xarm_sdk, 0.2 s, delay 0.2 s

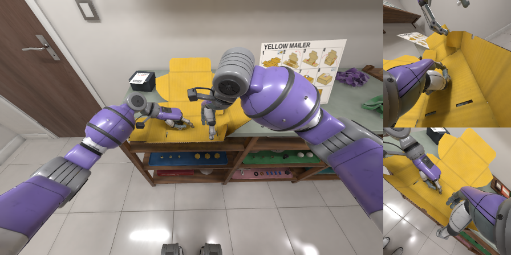R 440 -57 978, -28 -3 -96, 95 14 -29, 70, tips 15 5 124, 21 91 125, 4 89 125, -12 90 122. L 541 58 855, 5 -23 -97, -21 95 -24, 0, tips 32 -78 95, 29 -110 121, 5 -40 64, -10 -38 59. Base. Head 0 50. Camera 160 0 1317, 64 0 -77, 0 -100 0
right.set_servo_cartesian([439.6, -57.3, 977.9, -163.4, -0.5, 98.2])
right.set_gripper_position(620)
right.move_thumb(15.5, 5.1, 124.2)
right.move_index(21.0, 91.5, 125.5)
right.move_middle(4.3, 88.8, 125.4)
right.move_ring(-12.4, 89.6, 121.6)
left.set_servo_cartesian([540.9, 57.8, 854.7, -166.1, -0.1, -167.5])
left.set_gripper_position(0)
left.move_thumb(32.3, -77.7, 94.7)
left.move_index(28.8, -109.6, 121.5)
left.move_middle(5.3, -40.4, 64.2)
left.move_ring(-10.2, -37.5, 59.0)
base.move(0.0, 0.0, 0.0)
head.move(0.0, 50.0)

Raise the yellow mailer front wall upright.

right.set_servo_cartesian([456.5, -38.2, 903.8, -161.9, -0.2, 94.7])
right.set_gripper_position(595)
right.move_thumb(15.5, 6.1, 124.2)
right.move_index(21.0, 87.9, 125.6)
right.move_middle(4.2, 87.5, 125.4)
right.move_ring(-12.5, 88.5, 121.6)
left.set_servo_cartesian([539.0, 60.0, 846.0, -168.0, -0.1, -167.8])
left.move_thumb(32.9, -77.9, 94.8)
left.move_index(27.6, -94.9, 125.8)
left.move_middle(5.3, -40.4, 64.1)
left.move_ring(-10.1, -37.6, 58.9)
